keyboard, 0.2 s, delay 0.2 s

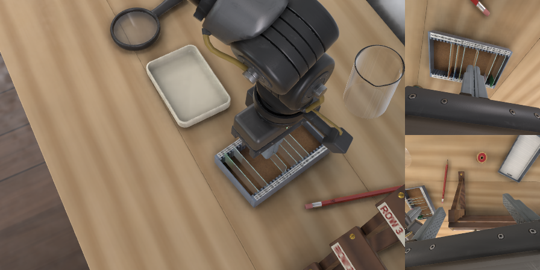R 272 590 247, 0 100 0, 64 0 -77, 110. L 80 745 398, -4 100 5, -80 0 -60, 0. Camera 1587, -2 87 49, 100 2 0

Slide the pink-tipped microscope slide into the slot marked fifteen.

L> a1 f4 w1 k2 l1
